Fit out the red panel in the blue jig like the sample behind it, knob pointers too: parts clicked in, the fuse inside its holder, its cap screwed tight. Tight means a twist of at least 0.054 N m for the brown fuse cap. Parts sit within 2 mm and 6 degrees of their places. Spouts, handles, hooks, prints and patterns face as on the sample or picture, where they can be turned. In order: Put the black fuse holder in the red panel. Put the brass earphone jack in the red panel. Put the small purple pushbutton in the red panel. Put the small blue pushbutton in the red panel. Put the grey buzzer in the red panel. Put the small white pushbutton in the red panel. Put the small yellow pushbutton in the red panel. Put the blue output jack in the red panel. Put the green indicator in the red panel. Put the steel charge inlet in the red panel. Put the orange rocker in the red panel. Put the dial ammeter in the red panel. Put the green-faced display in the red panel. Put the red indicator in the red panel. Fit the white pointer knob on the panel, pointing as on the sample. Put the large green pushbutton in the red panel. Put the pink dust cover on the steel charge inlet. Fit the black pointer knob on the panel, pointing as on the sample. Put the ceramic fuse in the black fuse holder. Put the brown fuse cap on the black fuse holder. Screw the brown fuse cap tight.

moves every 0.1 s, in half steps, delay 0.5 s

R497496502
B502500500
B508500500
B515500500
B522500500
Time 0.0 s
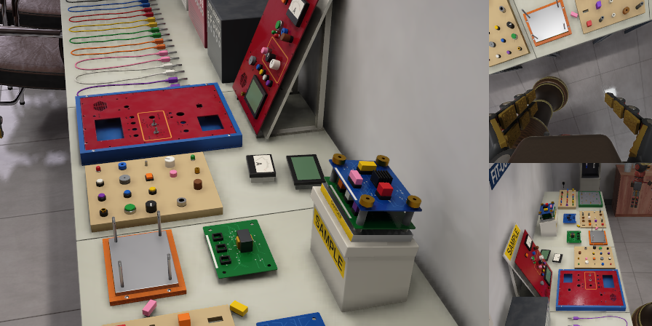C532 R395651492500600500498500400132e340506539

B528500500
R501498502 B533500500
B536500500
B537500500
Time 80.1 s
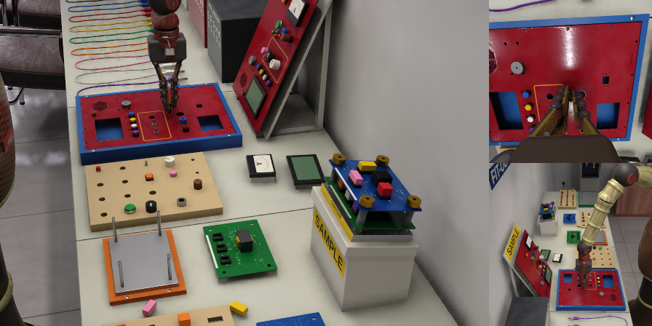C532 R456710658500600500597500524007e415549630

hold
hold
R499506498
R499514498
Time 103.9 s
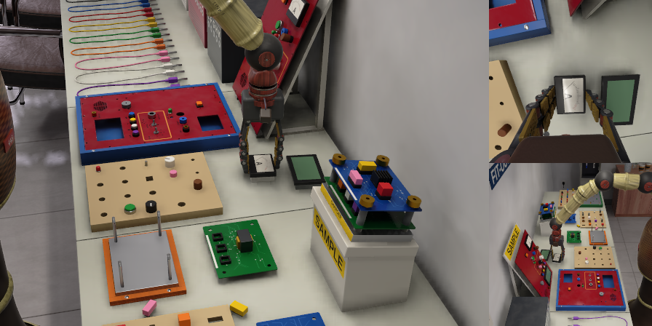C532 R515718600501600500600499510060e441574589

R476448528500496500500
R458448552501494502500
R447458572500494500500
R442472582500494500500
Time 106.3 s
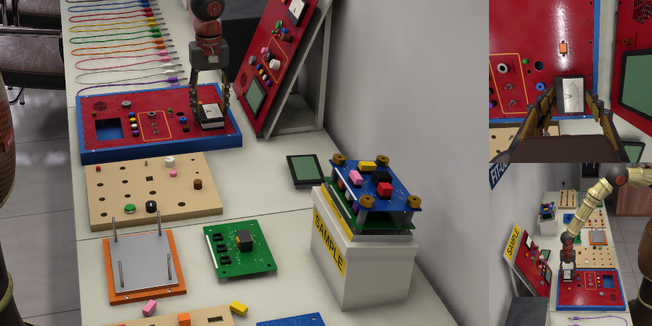C532 R483709646501600500597499524060e425556618

R497500499500500500500
hold
hold
R498506497
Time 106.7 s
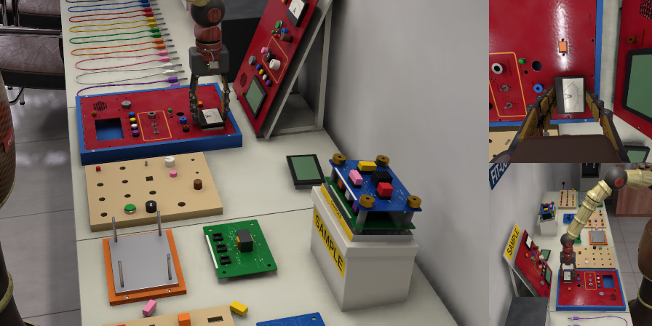C532 R483713646501600500597499524060e426559618

R498514497
R498524497
R498532497
R498536497
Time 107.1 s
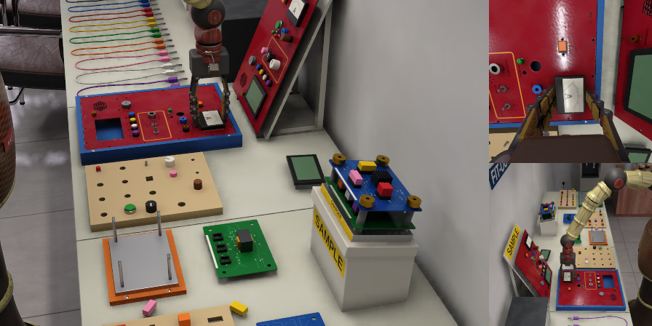C532 R483713646501600500597499524060e426559618

R496532498
R496520498
R496508498
R496500498
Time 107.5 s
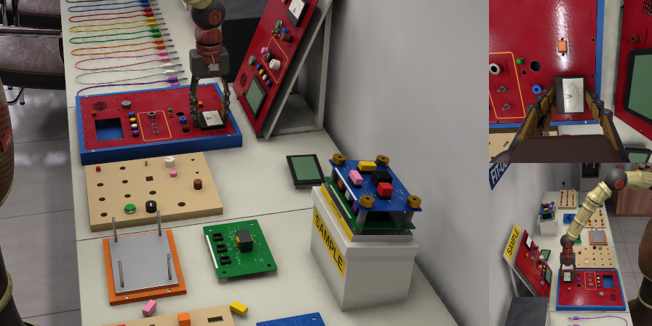C532 R483714646500600500597499524060e427561619

R496494498
R496492498
hold
hold
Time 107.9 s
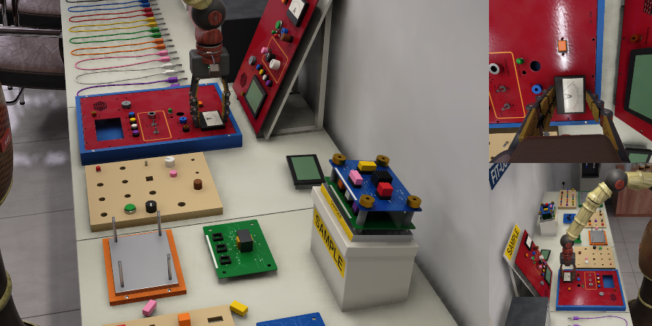C532 R483714646500600500597500524060e427562619

R496492498500500500510
R496492498500500500505
hold
hold
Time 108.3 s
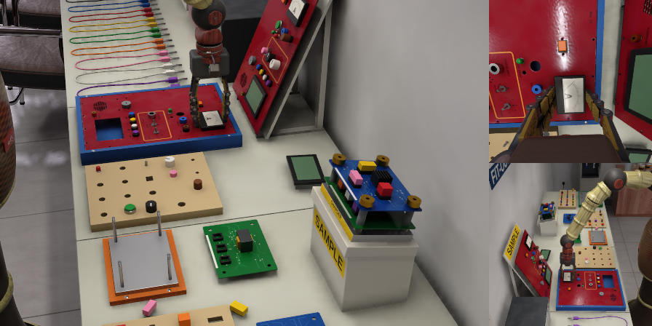C532 R483714646500600500597500524060e426560618

hold
hold
R499490498
R502474499
R504450495
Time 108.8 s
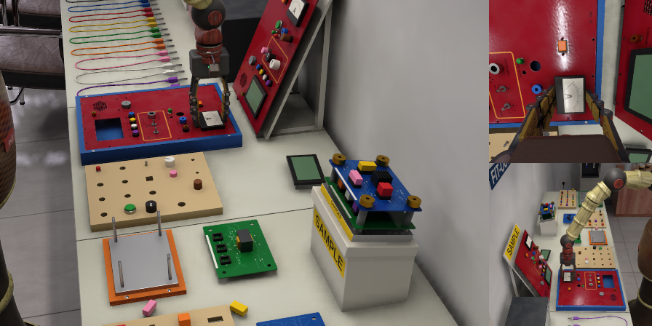C532 R483713646500600500597500524063e426559618

R509424489
R524416474500502500515
R542422459
R560438445500504500500
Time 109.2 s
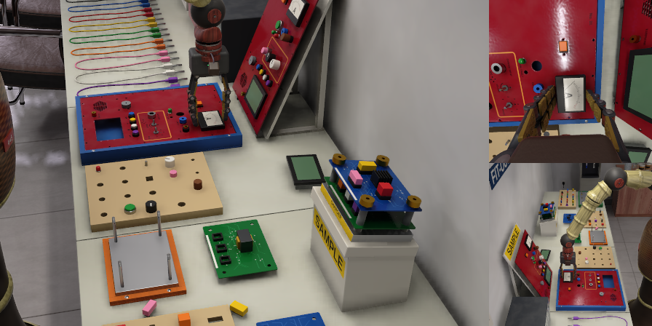C532 R483711646500600500597500524066e426558618

R572456439500506500500
R575474432500506500500
R575484432500504500500
R575490432499504498500
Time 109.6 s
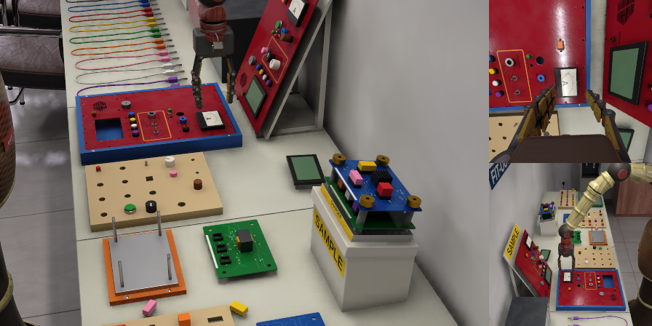C532 R489695641501600500597499523066e424547612

R577494431499506498500
R577500431499506498500
R577506431501506497500
R575516432501506497500
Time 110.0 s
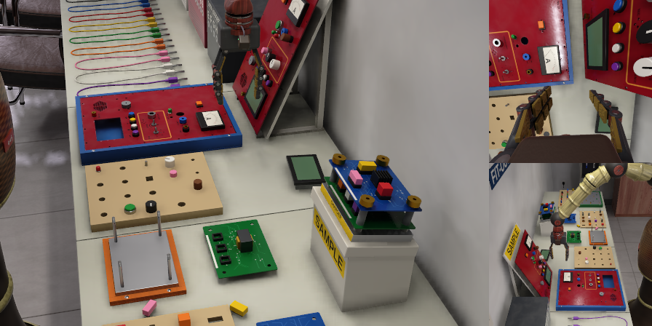C532 R503689629500600501598500519081e428548605

R573528434
R565546442499504498500
R552566453
R537576465501504497500
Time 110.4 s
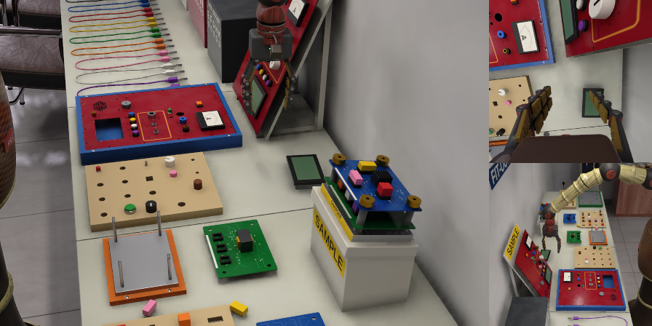C532 R523689612500600500599500515081e437561595

R518576480
R507560488
R497542495
R496522498
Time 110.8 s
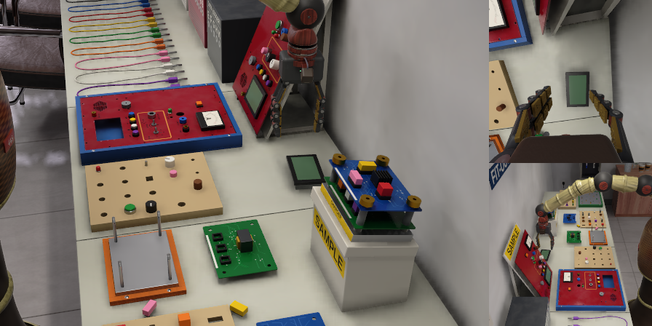C532 R538699600500600500599500512081e444583588

hold
hold
hold
hold
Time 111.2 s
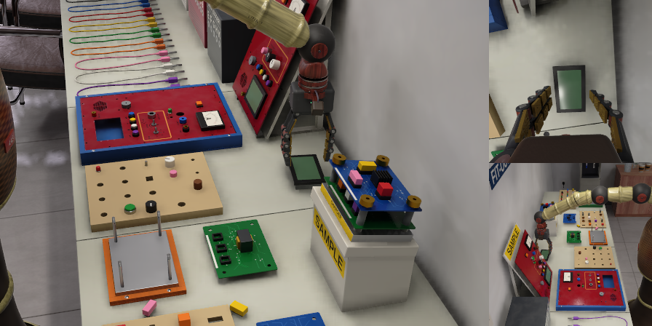C532 R542713597500600501599500511081e446598586

R493504500
R493512500500500500460
R493514500500500500460
R494508499500500500460
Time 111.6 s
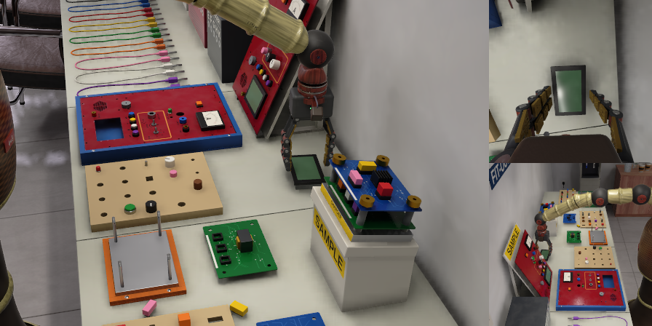C532 R542715597501600500599499511081e446601586

R492502498
hold
R492494498500500500460
R493494497500500500460
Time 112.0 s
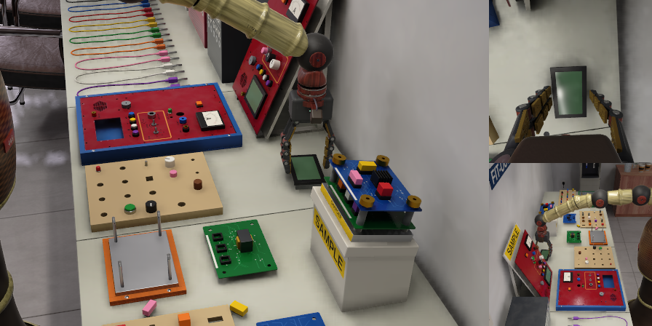C532 R542718597500600500599500511081e446604586

R493496497501500497490
R493496497501500497490
R493496497500500500490
R493496497
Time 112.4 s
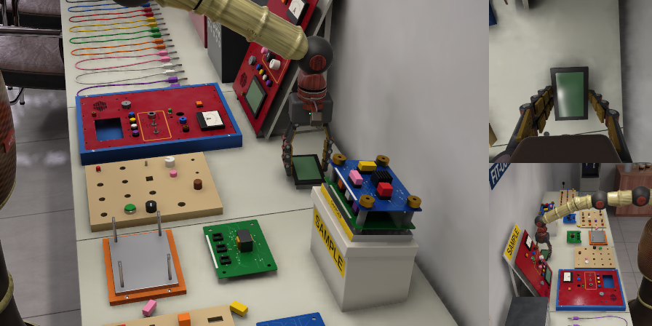C532 R542719597500600500599500511074e445605586

hold
hold
hold
R493478497
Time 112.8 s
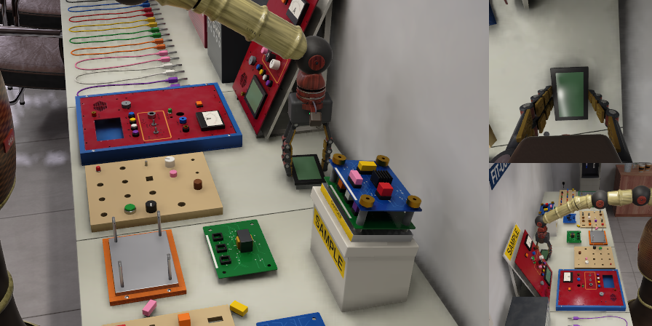C532 R542718597501600500599499511073e445605586

R490458499
R482430502
R462420509500498500500
R437436518
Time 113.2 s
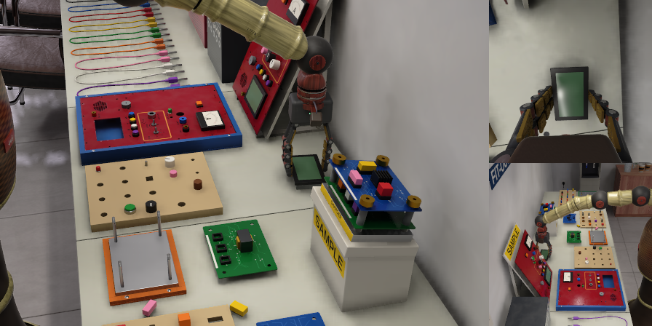C532 R542718597501600500599499511073e445605586

R411466526501498502500
R398488531499496503500
R399492532499496503500
R399496532
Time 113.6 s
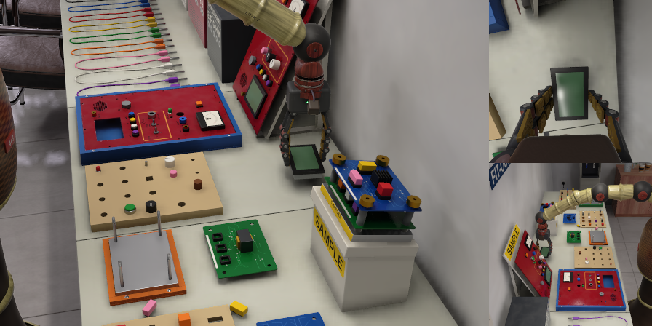C532 R538707598502600500599498511073e444586587

R399498532501498502500
R398496531501496502500
R398494531499496503500
R398494531499496503500
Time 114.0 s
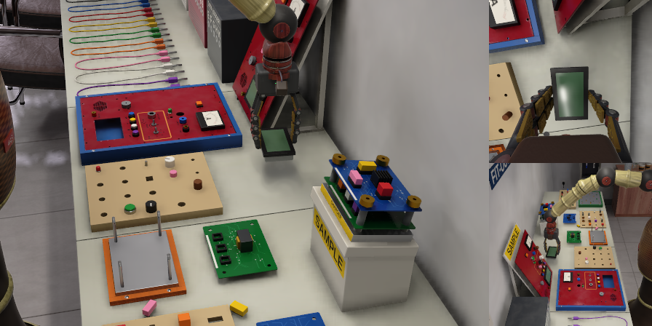C532 R518703605502600500599498513073e438565591

R398496531
R399496529501498502500
R399496529501496502500
R399496532
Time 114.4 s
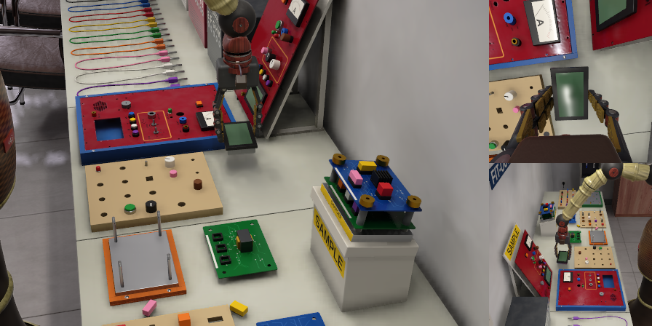C532 R496703612502600500599498516073e430552597

R398496531499498503500
R399496529498496501500
R399496529500496500500
R398496531
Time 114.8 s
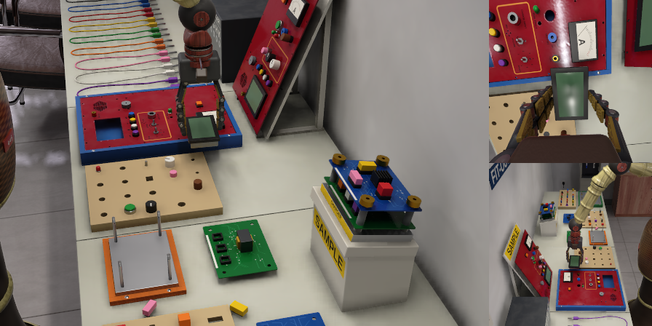C532 R477703618501600500598499518073e424546601

R399496532501498502500
R399496532501496502500
R402498530501496502500
R413504525
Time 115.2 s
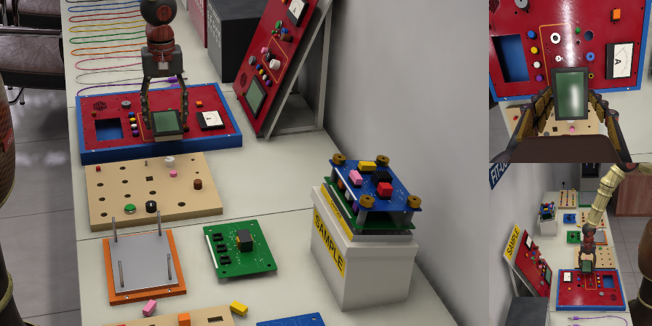C532 R452704626502600500598499520073e413538610

R429512519501498502500
R456518513
R479522505
R494514499
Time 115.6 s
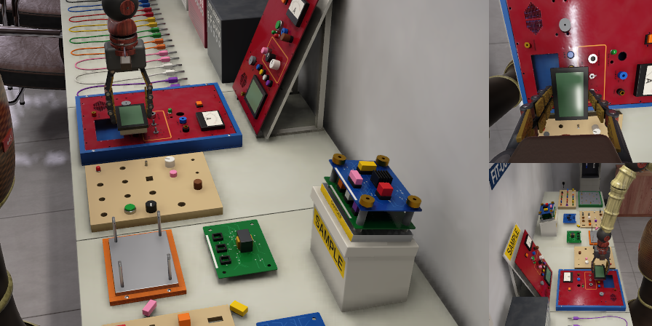C532 R430704634502600500597498522073e404534618

hold
hold
hold
hold
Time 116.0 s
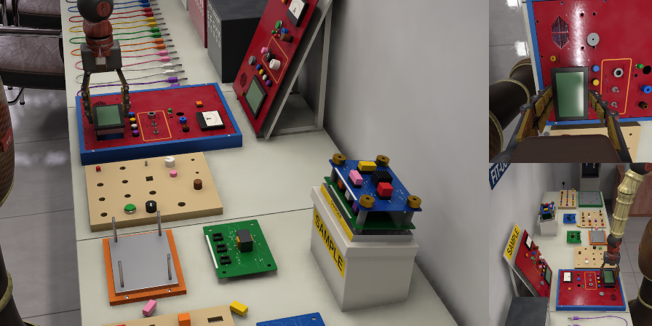C532 R419708637501600500597499523073e401537623

hold
R498502501500498500500
R498506501
R497508499
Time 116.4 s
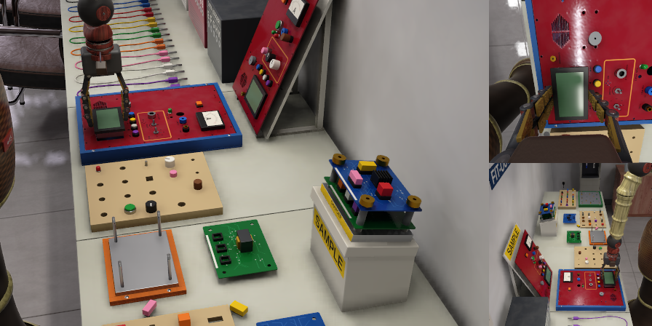C532 R419709637501600500597499523073e401537623

R498510497
R498514497
R499518498
R497510499
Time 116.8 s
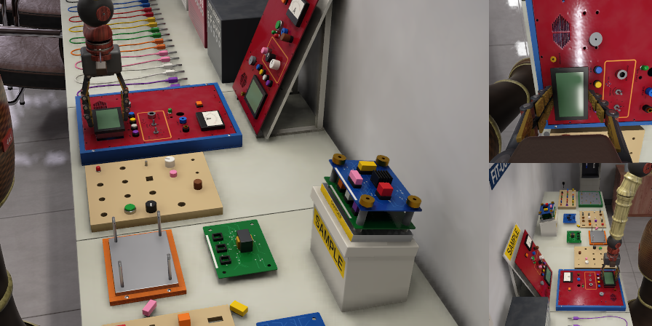C532 R419709637501600500597499524073e401538624

hold
hold
hold
R499504498
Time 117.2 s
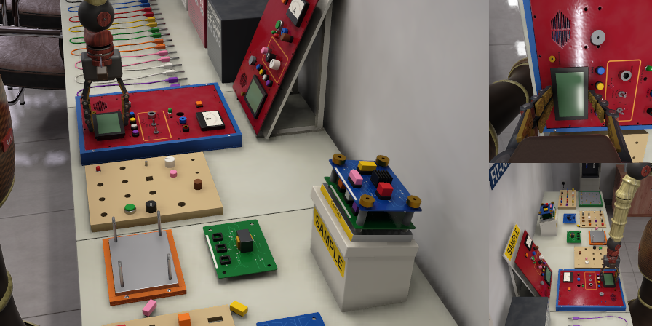C532 R419714637501600500597499524073e403542625

R499512498
R499520498
R499528498
R499530498
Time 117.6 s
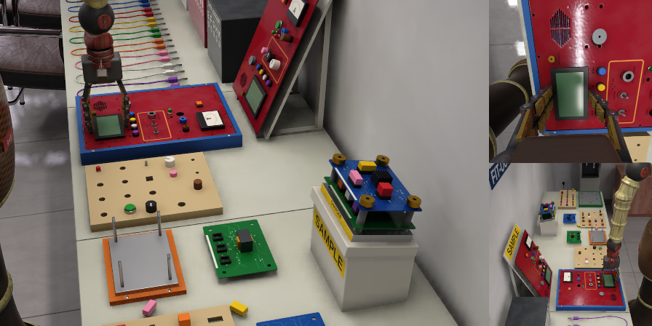C532 R419714637501600500597499524073e403542625

hold
R499518498
R499506498
R497498499
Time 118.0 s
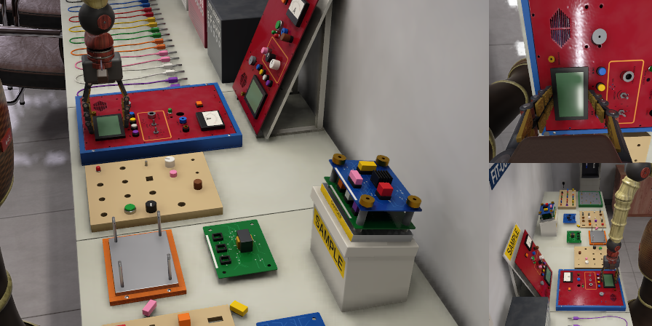C532 R419714637500600500597500524073e404543626

R497494499
hold
R499492498
hold
